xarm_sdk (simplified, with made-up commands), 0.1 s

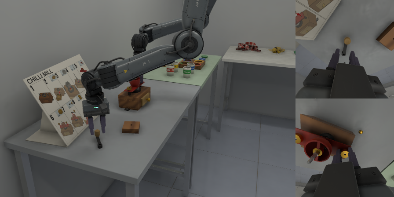R 419 -54 113, 1 0 -100, 55 -83 0, 24. L 364 436 62, 0 0 -100, -74 -68 0, 34. Base. Camera -202 1199 581, 38 -84 -38, -91 -42 0
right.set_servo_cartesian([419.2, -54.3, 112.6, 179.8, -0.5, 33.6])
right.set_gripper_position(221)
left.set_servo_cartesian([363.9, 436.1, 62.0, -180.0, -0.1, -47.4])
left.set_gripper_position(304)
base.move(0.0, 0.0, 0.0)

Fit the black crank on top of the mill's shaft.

right.set_servo_cartesian([418.7, -53.3, 112.6, 180.3, -0.5, 4.6])
right.set_gripper_position(1)
left.set_servo_cartesian([363.8, 436.5, 62.0, -180.0, -0.1, -47.4])
